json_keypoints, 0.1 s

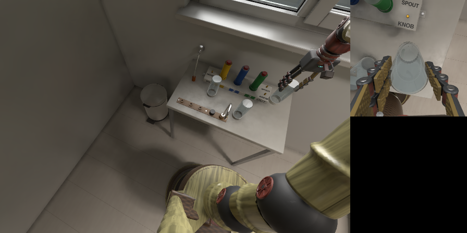R 589 -168 955, 0 -1 -100, 13 -99 1, 56. Base. Camera 34 208 1501, 41 13 -90, 31 -95 0
{"arm": {"points": [589.1, -167.3, 1075.0, 584.1, -130.1, 954.8, 593.7, -205.8, 955.2]}, "base": [0.0, 0.0, 0.000]}

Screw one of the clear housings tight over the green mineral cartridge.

{"arm": {"points": [629.5, -140.8, 1117.0, 625.0, -106.3, 996.9, 634.0, -176.2, 997.1]}}
